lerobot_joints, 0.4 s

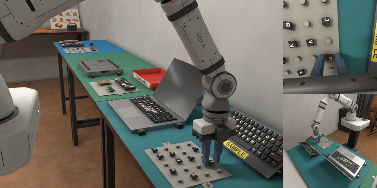R joints 4 56 93 0 31 78, 636 -38 823, -1 0 -100, 99 14 -1, 26. Torso joints 583. Base. Camera 275 -680 1256, 22 92 -32, 97 -23 1
{"j1.pos": 3.7, "j2.pos": 56.3, "j3.pos": 92.5, "j4.pos": -0.3, "j5.pos": 31.5, "j6.pos": 78.4, "grip.pos": 24, "t1.pos": 583.2, "forward.pos": 0.0, "left.pos": 0.0, "turn_left.pos": 0.0}

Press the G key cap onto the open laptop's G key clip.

{"j1.pos": 3.6, "j2.pos": 56.4, "j3.pos": 92.5, "j4.pos": -0.4, "j5.pos": 31.5, "j6.pos": 78.5, "grip.pos": 19, "t1.pos": 583.2, "forward.pos": 0.2, "left.pos": 0.0, "turn_left.pos": 0.0}
